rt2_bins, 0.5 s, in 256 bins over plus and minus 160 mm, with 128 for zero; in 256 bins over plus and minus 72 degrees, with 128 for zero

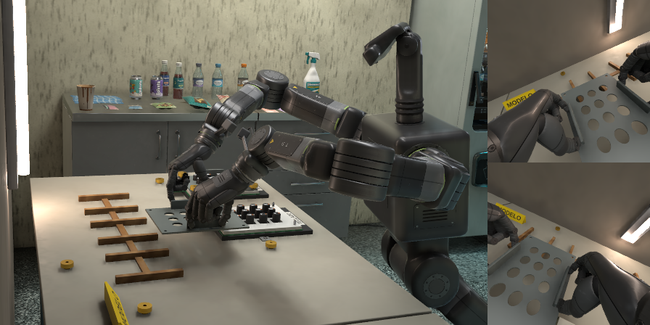R 555 -36 92, -7 29 -95, 97 25 0, 35, tips 14 12 124, 15 81 125, 6 44 74, -10 40 66, -22 40 59. L 514 116 93, 8 -29 -95, -96 -26 0, 35, tips 14 -12 124, 15 -81 125, 6 -43 74, -10 -40 66, -21 -39 59. Base. Camera 598 1423 568, -12 -96 -25, -99 10 6

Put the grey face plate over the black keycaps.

0 63 60 128 128 128 127 160 129 128 128 128 128 128 128 128 128 128 128 128 128 128 128 65 60 128 128 128 127 162 129 127 128 128 128 128 128 128 128 128 128 128 128 128 128 128 128 128
